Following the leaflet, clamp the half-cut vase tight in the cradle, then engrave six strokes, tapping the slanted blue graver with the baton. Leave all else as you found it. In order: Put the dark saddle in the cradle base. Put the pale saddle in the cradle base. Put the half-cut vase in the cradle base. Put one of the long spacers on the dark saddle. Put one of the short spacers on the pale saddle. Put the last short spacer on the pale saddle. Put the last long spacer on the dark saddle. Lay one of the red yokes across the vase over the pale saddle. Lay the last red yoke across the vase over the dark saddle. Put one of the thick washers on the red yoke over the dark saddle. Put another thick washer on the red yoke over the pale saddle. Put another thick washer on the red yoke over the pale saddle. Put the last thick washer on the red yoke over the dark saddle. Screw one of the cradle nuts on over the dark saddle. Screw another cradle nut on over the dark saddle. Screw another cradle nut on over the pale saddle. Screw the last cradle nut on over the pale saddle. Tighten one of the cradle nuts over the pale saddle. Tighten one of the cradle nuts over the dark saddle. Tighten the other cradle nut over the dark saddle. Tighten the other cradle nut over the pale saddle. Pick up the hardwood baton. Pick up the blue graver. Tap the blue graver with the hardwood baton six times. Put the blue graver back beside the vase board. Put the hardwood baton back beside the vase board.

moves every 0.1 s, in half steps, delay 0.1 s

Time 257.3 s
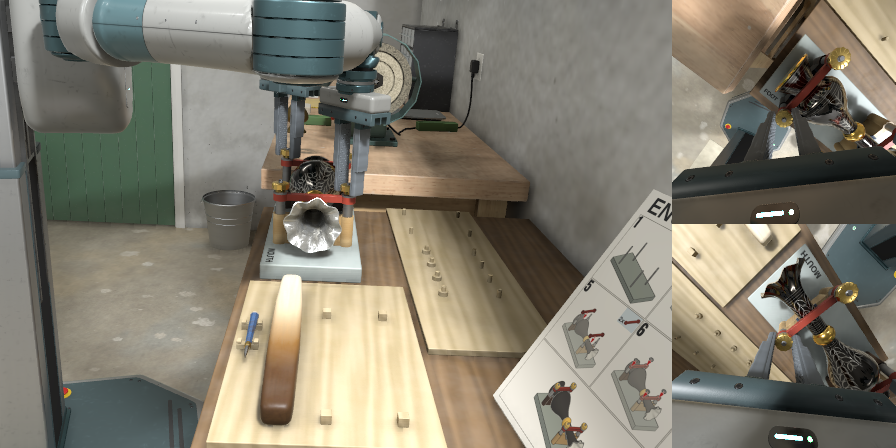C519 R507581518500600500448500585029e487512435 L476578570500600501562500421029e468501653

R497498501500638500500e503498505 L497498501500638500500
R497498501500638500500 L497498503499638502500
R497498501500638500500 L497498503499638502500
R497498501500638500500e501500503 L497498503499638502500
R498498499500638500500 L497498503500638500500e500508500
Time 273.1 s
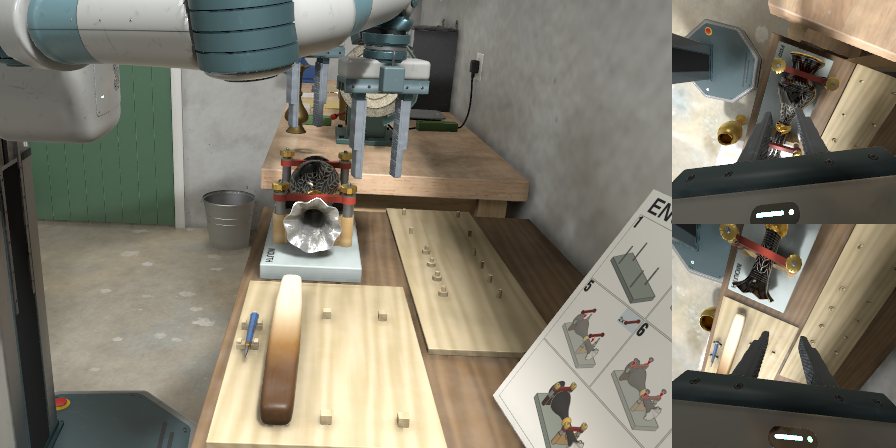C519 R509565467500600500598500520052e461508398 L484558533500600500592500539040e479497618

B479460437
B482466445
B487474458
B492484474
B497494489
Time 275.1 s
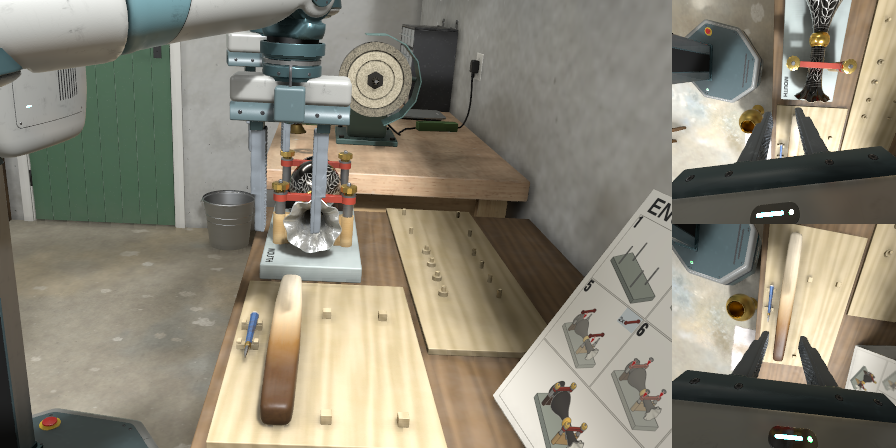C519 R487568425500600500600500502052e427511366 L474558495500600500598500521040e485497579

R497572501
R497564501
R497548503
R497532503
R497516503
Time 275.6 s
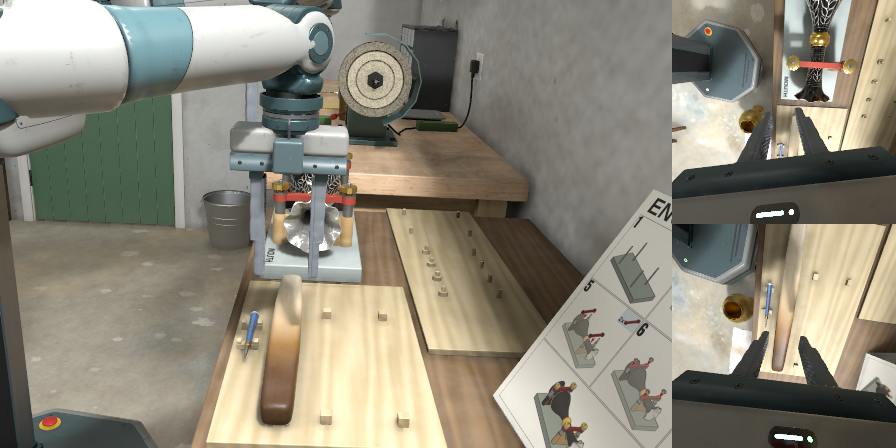C519 R487582425500600500600500502052e427517365 L474558495500600500598500521040e485497579

R499506504
hold
hold
hold
R499510510513500500497
R498522520525500500497
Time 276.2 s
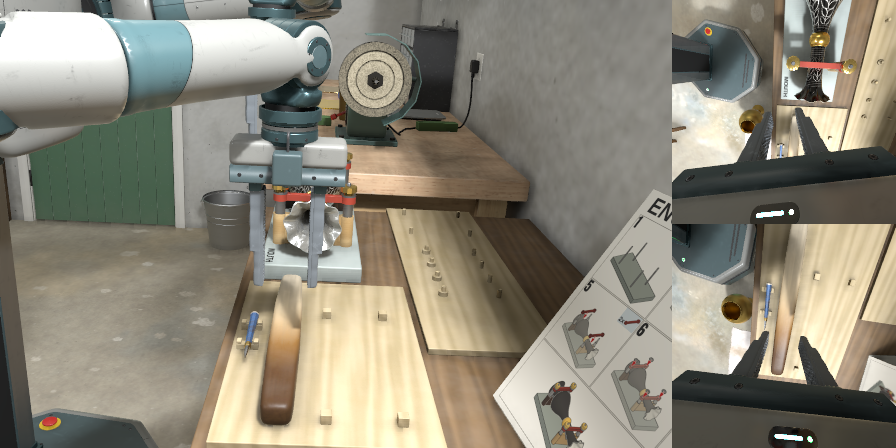C519 R487584426500600500600500502052e426518365 L474558495500600500598500521040e485497579

R496532526537500502500
R497534528542500501500
R498536531544502502500
R500536534544502500500
R498536533542502499500
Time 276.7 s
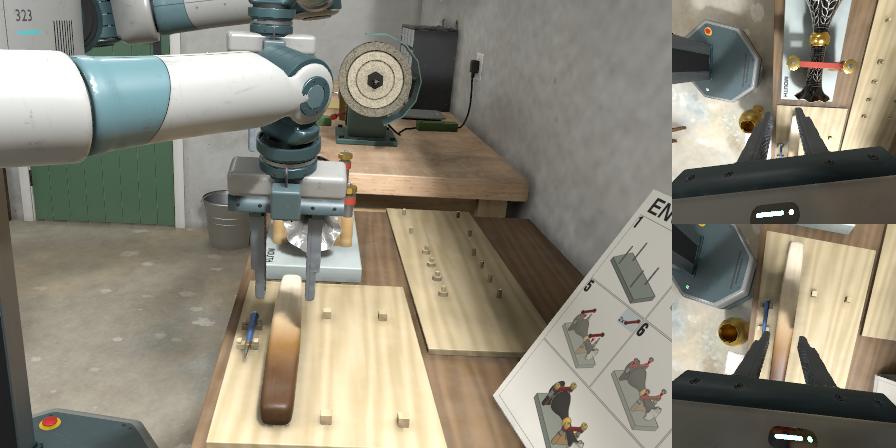C519 R486591431499596527600501502049e419527361 L474558494500600500598500521040e485497579

R498534531542500499500
R500534527540500499500e471540491
R498536525536500499500e480542498
R498544518525500500500e487540502
R499550510e496536507
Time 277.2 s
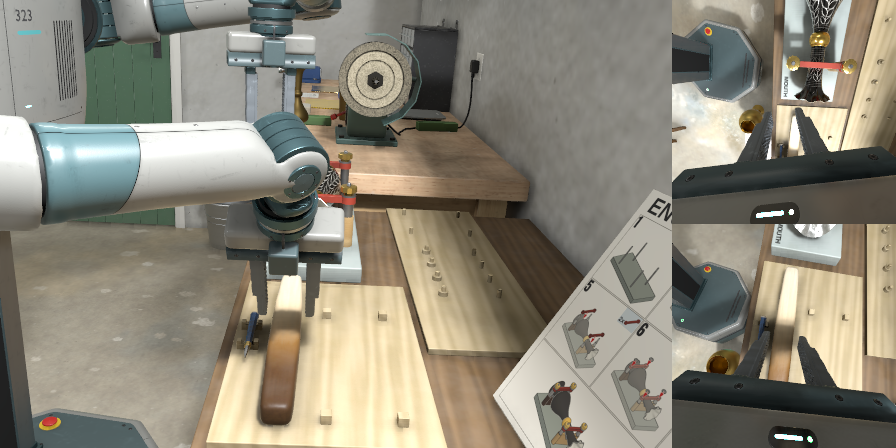C519 R486600437499583556600500502049e413537359 L474558495500600500598500521040e485497579

R498546506e500524506
R499536504
R499520504
hold
R497502501
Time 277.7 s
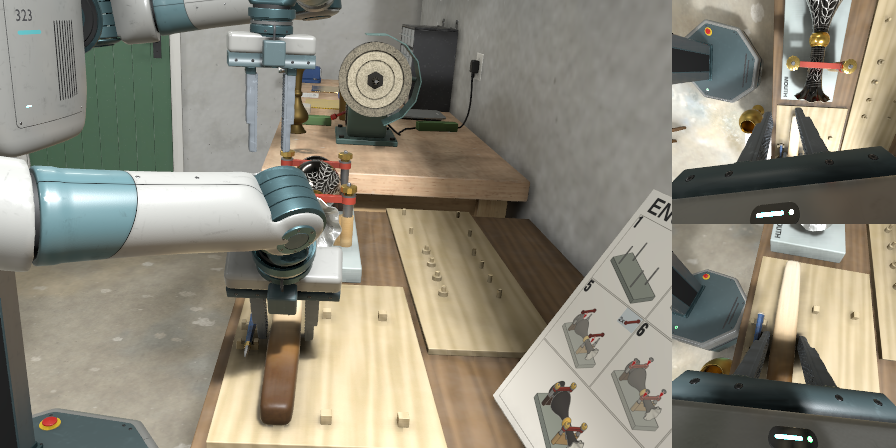C519 R487608438499582557600500502049e413540360 L474558495500600500598500521040e485497579

R497500501500500500460
R497498501500500500460
R497498501500500500460
R499498502500500500490
R499498502500500500490
R499498502500500500490
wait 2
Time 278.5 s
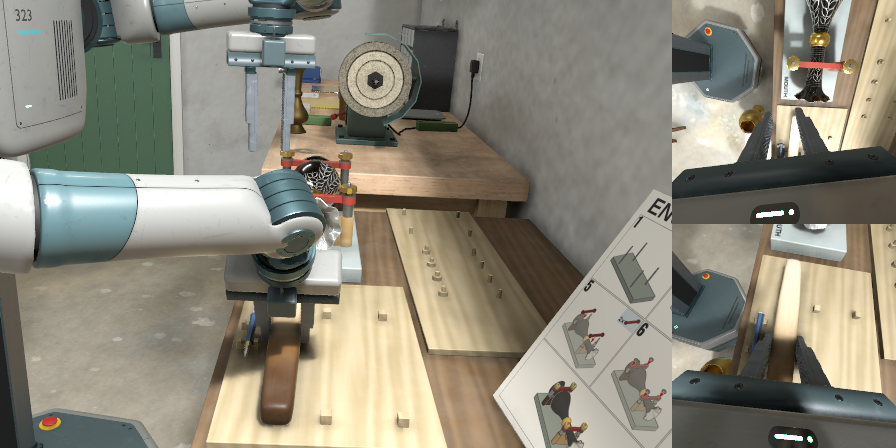C519 R487608438499582557600500502040e413540360 L474558495500600500598500521040e485497579

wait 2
R497478501
R498458499
R501428484
R504412463 L497498501498500499490
R508416431 L497504482494502498500
R512436407 L499514460490504499500
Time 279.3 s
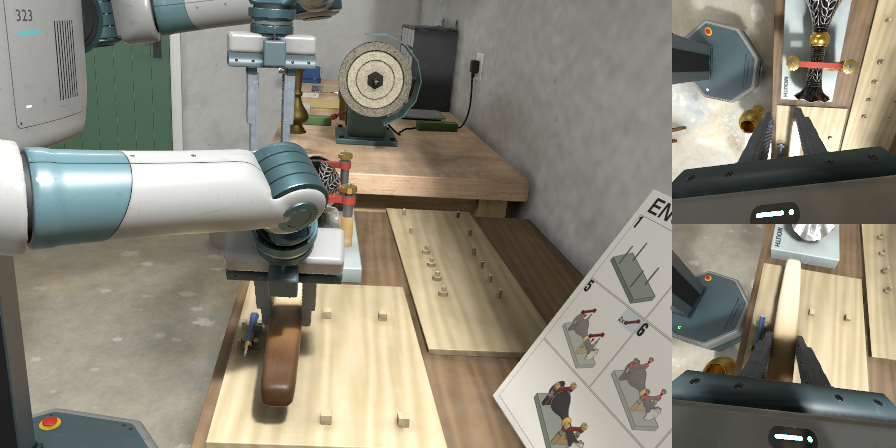C519 R487597433499582557600500502040e411534357 L474558494500600500598500521030e485497578

R513454389 L501524427484508499500
R515462383 L503532402478510497500
R514462380 L502538385474512496500
R513462382 L499540380470512494500e505554445
R513462382 L498542377468512496500e503554446
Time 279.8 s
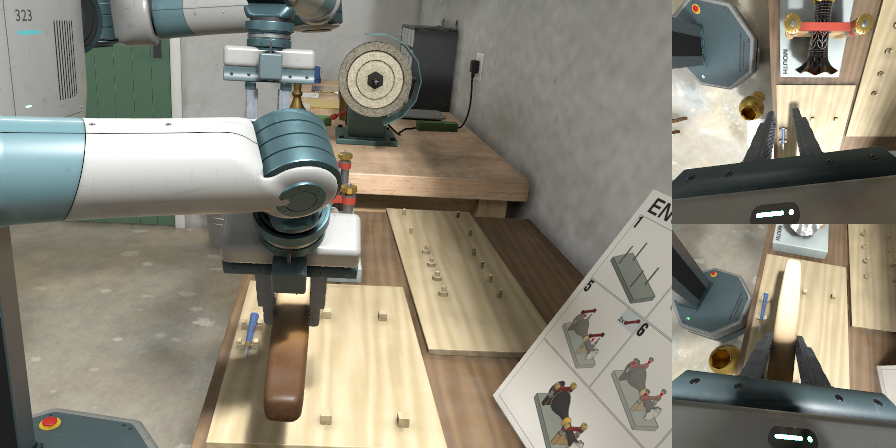C519 R490587409499581558600500502040e407530355 L475565476501599486599501515030e486506568

R515462383 L500544378468512496500
R515462385 L502554385470512496500
R513466389e526476511 L501566393474512496500
R511468403 L498580409478510497500
R508472416 L500586424482506496500
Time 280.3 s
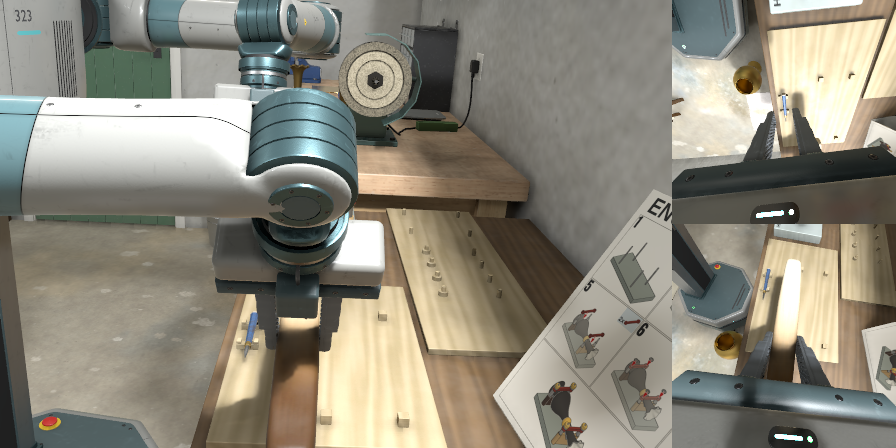C519 R494580382499581558600500502040e410526355 L475579448501594465600501505030e486519556

R508478437 L498582441486504498500
R506484456 L498570455488504498500
R501488477 L500554468
R499492491 L500538481494502498500
L497520489
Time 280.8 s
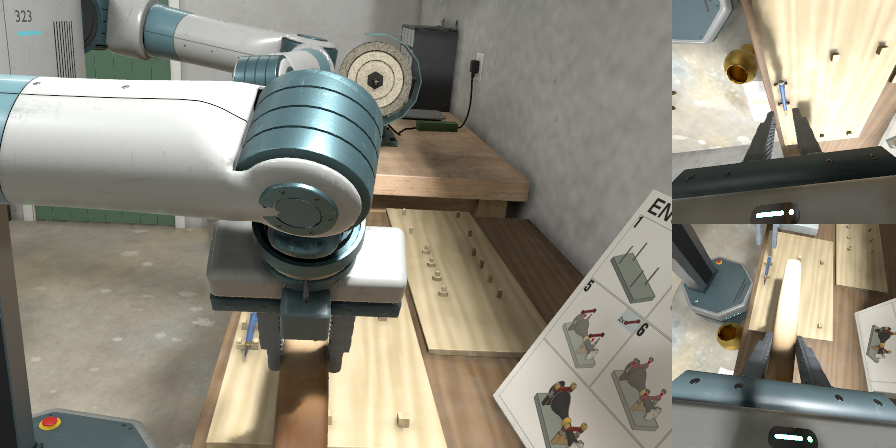C519 R495577372499582558600500502040e413524357 L475593438500591459600501502030e484531551

R497496501
hold
hold
L499510502498500499496
L499524502
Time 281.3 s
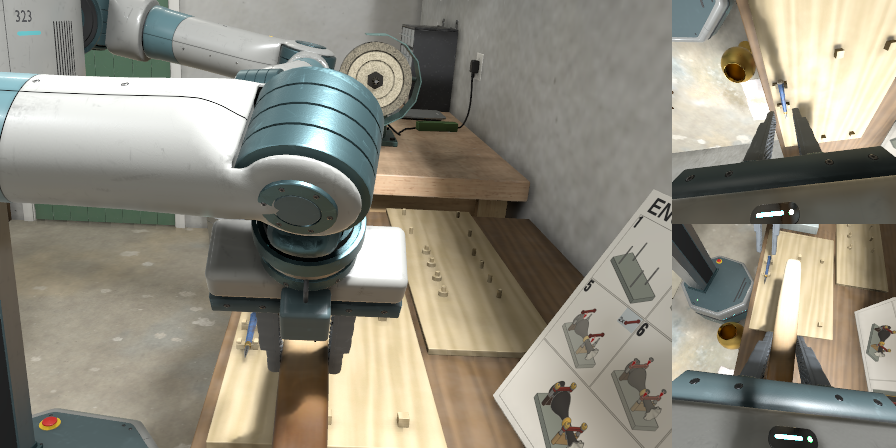C519 R495577372499582558600500502040e414524357 L475595437501591458600500502026e483533551

L499540502
L499546502
L500548500
L498542499
L497534501
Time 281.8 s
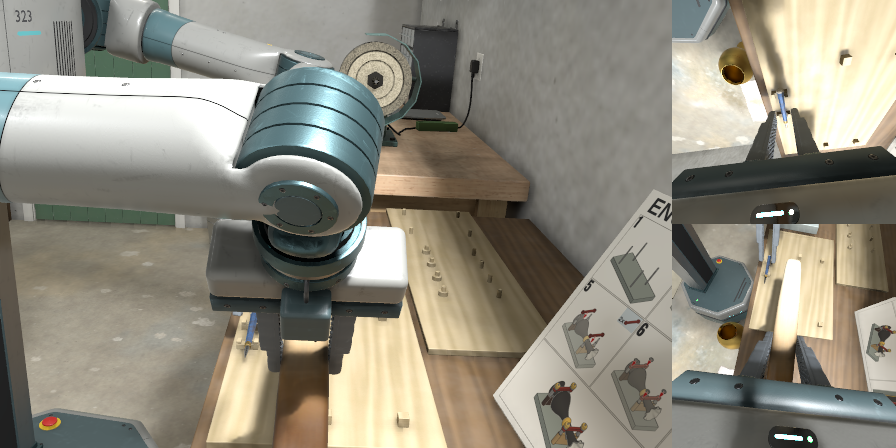C519 R495577372499582558600500502040e414524357 L475604437501591458600500501026e482539551

L499524504
L499514504
hold
hold
L497498501500502500474
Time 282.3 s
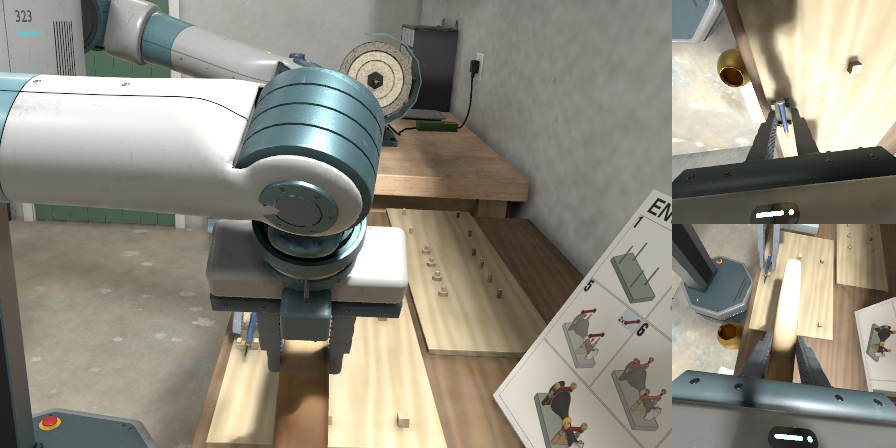C519 R495577372499582558600500502040e414524357 L475608437501591458600500501026e482541551

hold
hold
hold
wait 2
L499478504
L499458504500498500500
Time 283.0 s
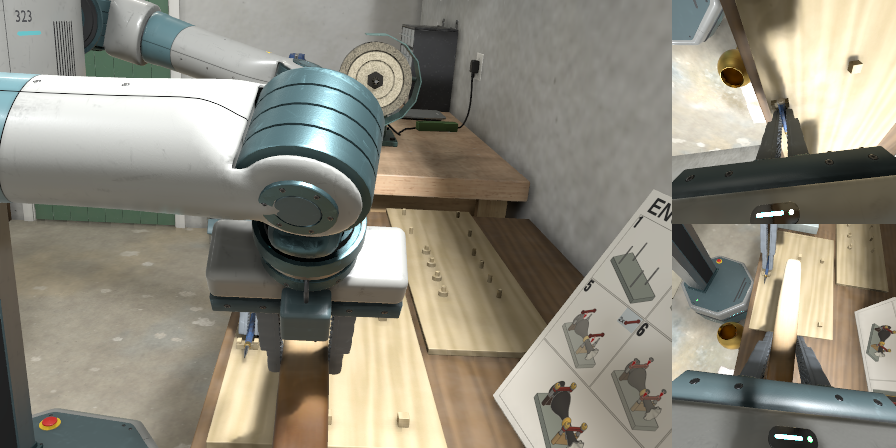C519 R495577372499582558600500502040e414524357 L475608437500591458600500501009e482541551

L498430512502494501500
L498410520505490504500
L499390529506484506500
R496494507 L497376535508482507500
R484488522499502502500 L497372541510480509500
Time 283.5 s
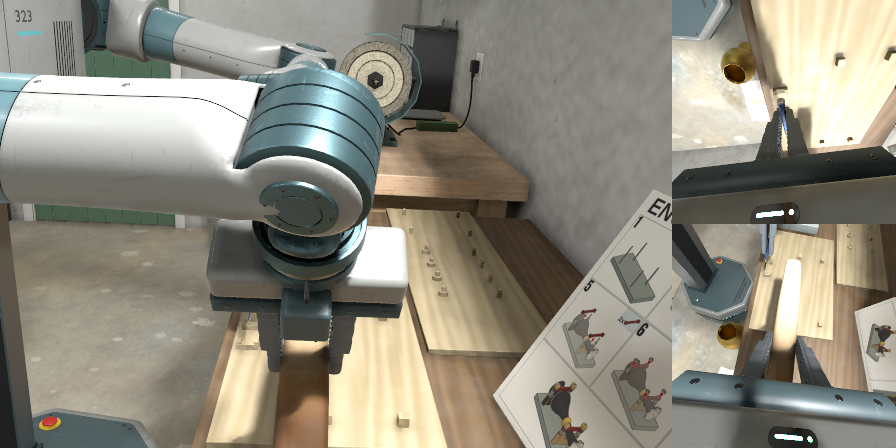C519 R495577372499582558600500502040e413524357 L475591441501592460600502508009e484529553

R469480543500502506500 L497372547510480509500
R448468567501502511500 L496388558510478509500
R435460588501502515500 L496406570511474510500
R427456602501502517500 L495430587515468513500e504440546
R422454609502502520500 L497450598517464514500
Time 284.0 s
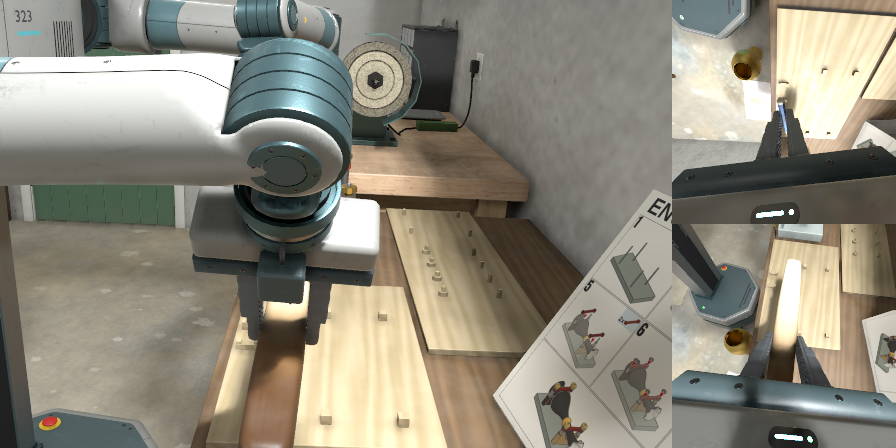C519 R487573384495582557600507500040e404522352 L475567452501594467597508525009e486513560

R422454609502500520500 L497468611518462516500
R422452609502500520500 L497478619518460516500
R422452609502502520500e489484494 L497484623518458516500
R422452609502502520500 L497486625518458516500
R420452609502502520500 L497486625520460517500
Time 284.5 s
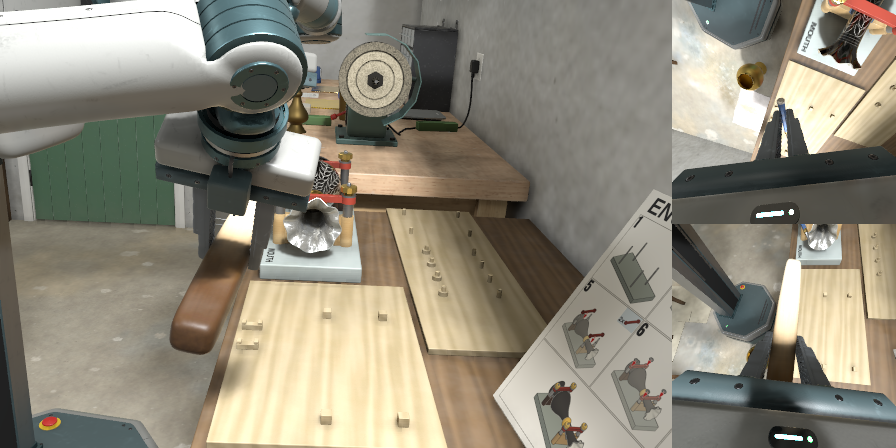C519 R471564407484580557598520498040e398519350 L475561476498598478584513553009e486506576

R422454609502502520500 L494488627520460517500
R424454610502502520500 L495488625520460517500e485482584
R427454613504502520500 L495488625518458516500
R432456617503502522500 L495486625518458516500
R439458621501502521500e545490517 L495484625517458518500
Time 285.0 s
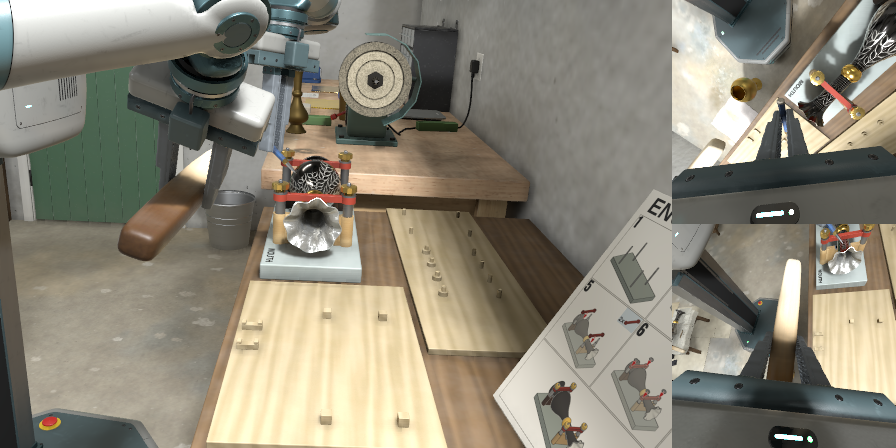C519 R455555430474577558594534497040e400518350 L474559502491599490562514577009e482503596

R448462626502500520500e561490526 L495486625519460519500
R456466629502500520500 L493488624520460517500
R465468632502502520500 L494492622518460516500
R475472633503502518500e592492553 L492498621518460516500e459496586
R485474636501502517500e602492563 L492508621516462516500
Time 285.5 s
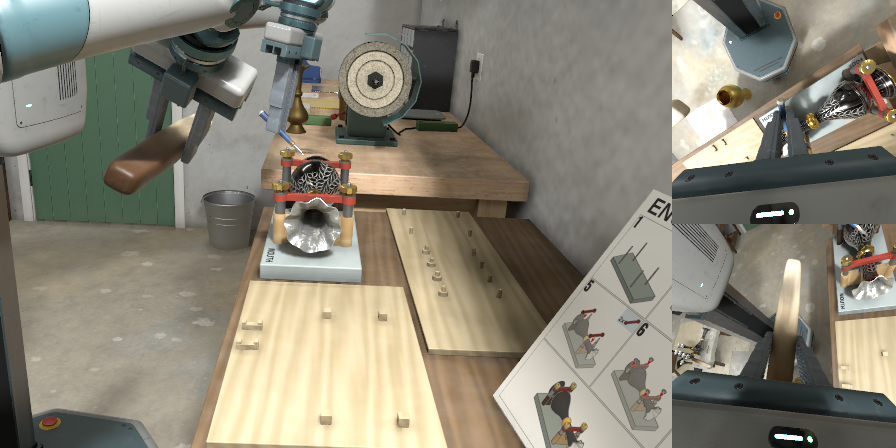C519 R445548457464572559588547496040e415516357 L474556528480598498534509594009e475502615

R493478637501502515500e603492570 L492516620515468513500
R499480639501502515500e607494579 L494526608513474511500
R503484638503502516500e604496587 L493530590510480508500
R506484637503502518500 L495526568508484507500
R506486635501504515500 L495518547505490504500
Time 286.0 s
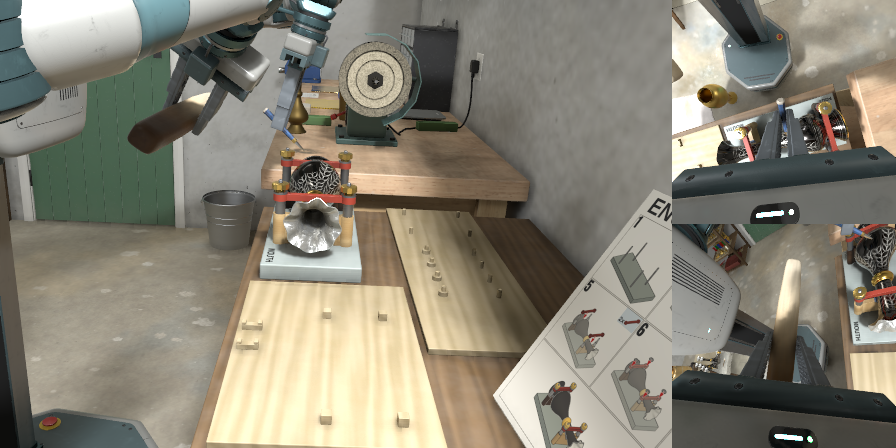C519 R445545488455567559581559495040e436514374 L473562553471596502511501599009e466505632

R506486635501504515500 L496508526
R507486633502504513500 L496502511502498501500
R505486620502502513500
R504488602503502511500e557500588
R504488579501502509500e541500568
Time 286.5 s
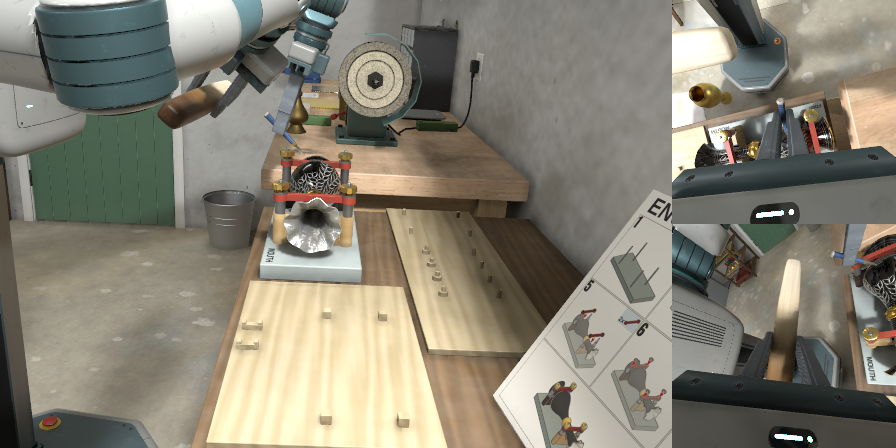C519 R446542515449562560574567494040e453514395 L473563556470595503509500600009e464506634

R503490556502502507500e529500552 L497498497
R502492532e515500530
hold
hold
R496498499
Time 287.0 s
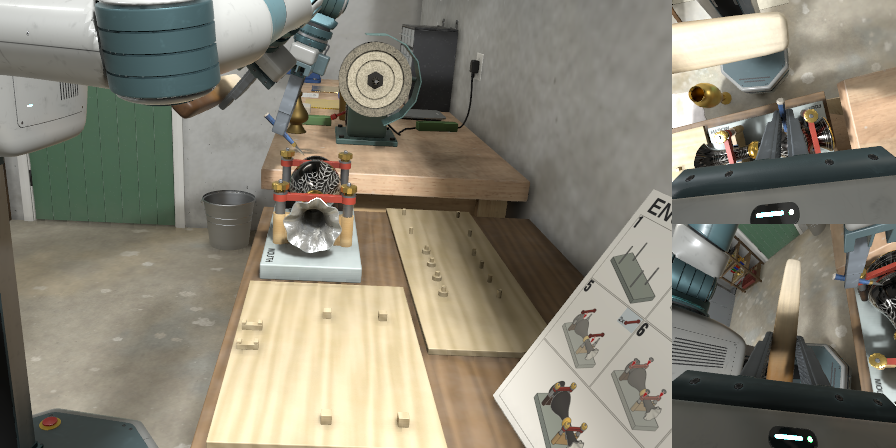C519 R447542523448560561572569494040e457513401 L472563556470595503509500600009e464506634

R496498499
hold
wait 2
R497498495 L497498495
hold
hold
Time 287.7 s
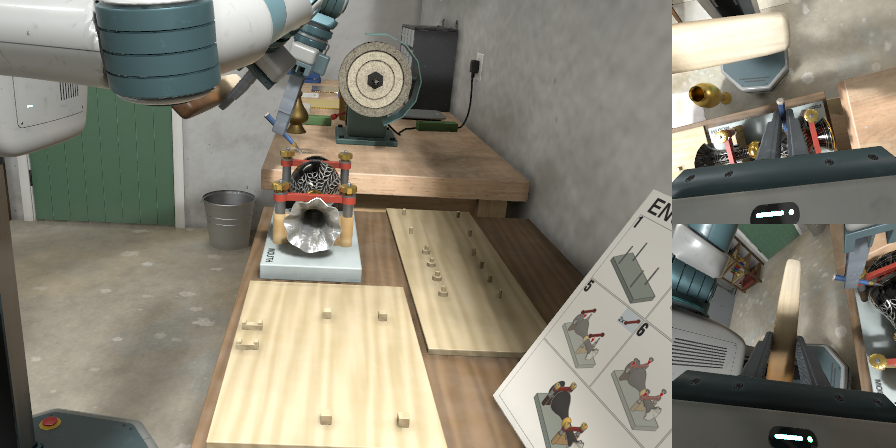C519 R447542522448560561572569494040e457513401 L472563556470595503509500600009e464506634

R497496497
R497496497
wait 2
R490518499499500491500 L495510496499500489500
R485538499499500483500 L496522494499500479500
R479560499498500474500 L494532494497500470500
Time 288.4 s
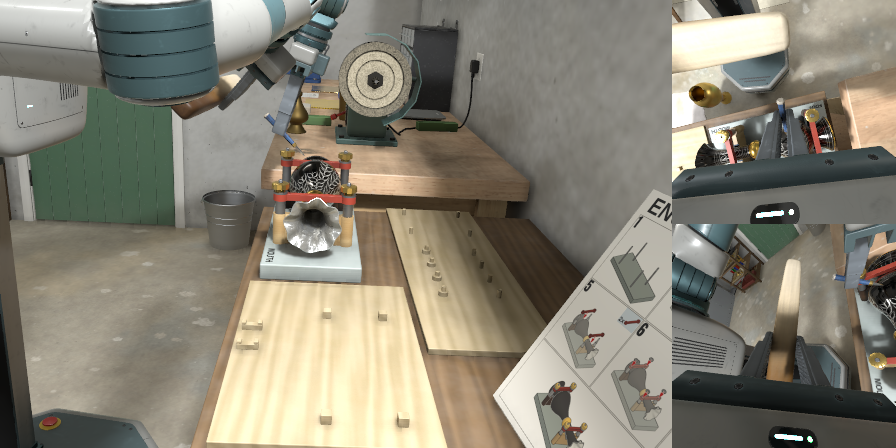C519 R447544522450561561574567493040e456513400 L472564556473596502509500600009e464506635

R477566499499500470500 L494534494498500468500
R480558498499500472500 L496530494496500473500
R484544497499500479500 L497524497497500482500
R490524497 L500516500499500489500
L501512503
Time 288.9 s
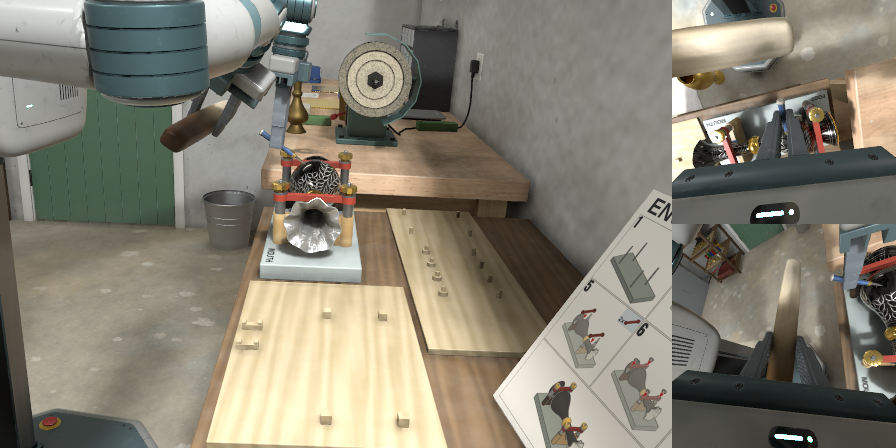C519 R443557522463571560585551492040e455513398 L472571555492600501509500600009e461508638

R496500499501500498500
R509504497 L498502499500500500500
R574542493
R648584485e508568520
R646586485
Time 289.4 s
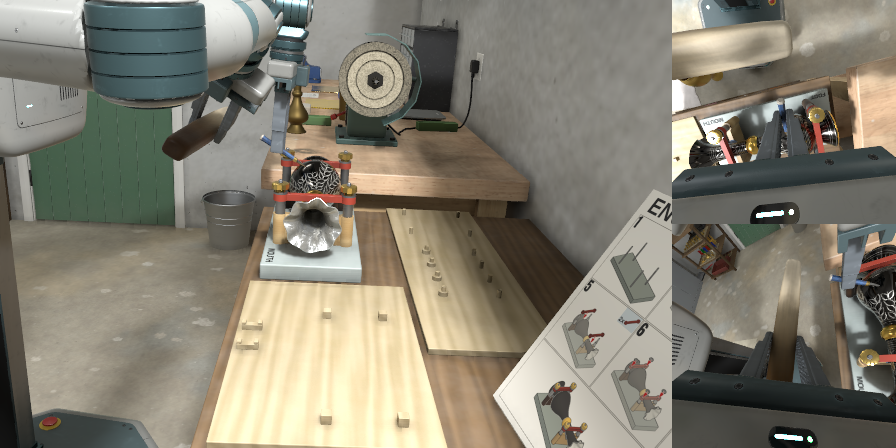C519 R449561522463571560586551493040e456519399 L472572555493600501509500600009e461509638

R525516495
R396436508497508497490
R351408510495508496490 L489494501
R391436504497506497490
R454474500500502500490
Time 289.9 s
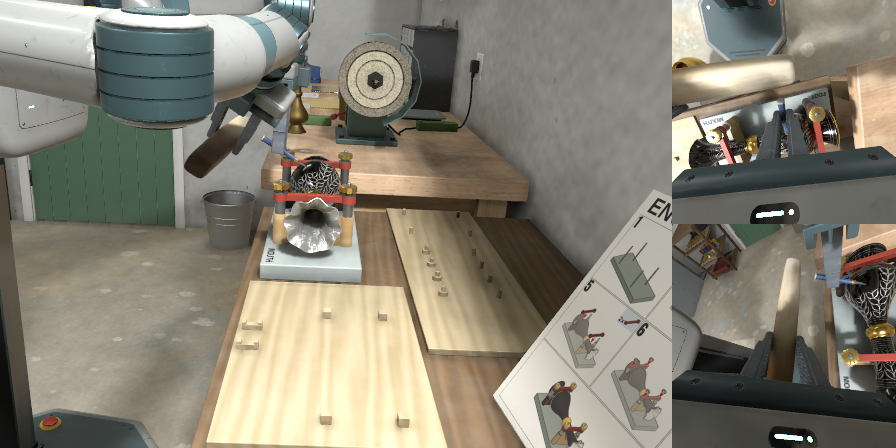C519 R445558522463571560586551493040e455514398 L472572555493600501509500600009e461509638

R492492498499502502490
hold
R499496497500500500500
hold
hold
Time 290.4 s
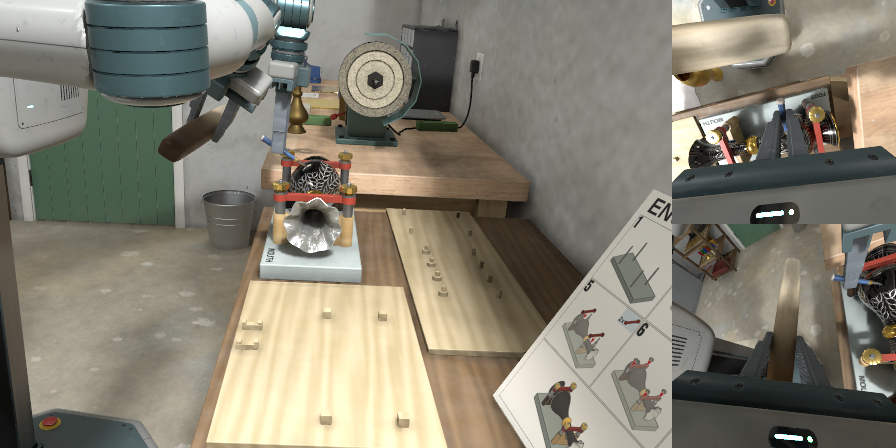C519 R443557522463571560586551492040e455513398 L472573555493600501509500600009e461509638

hold
hold
R497496501 L496492501
R496494505 L493486502499500502500
R496494507498498499500 L492486506
